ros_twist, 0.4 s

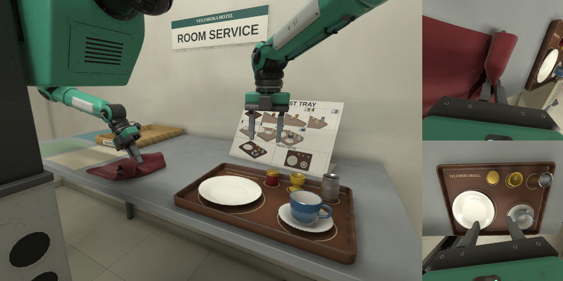R 329 -402 192, 0 0 -100, 16 -99 0, 60. L 279 59 50, -1 -56 -83, 0 -83 56, 10. Base. Camera -258 -571 335, 84 49 -25, 50 -86 0

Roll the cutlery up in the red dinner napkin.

right_twist: {linear: {x: 0.000, y: 0.001, z: 0.000}, angular: {x: 0.00, y: 0.00, z: 0.00}}
right_gripper: {position: 0.060}
left_twist: {linear: {x: 0.001, y: 0.015, z: -0.025}, angular: {x: -0.22, y: -0.01, z: 0.00}}
left_gripper: {position: 0.008}
cmd_vel: {linear: {x: 0.000, y: 0.000}, angular: {z: 0.000}}
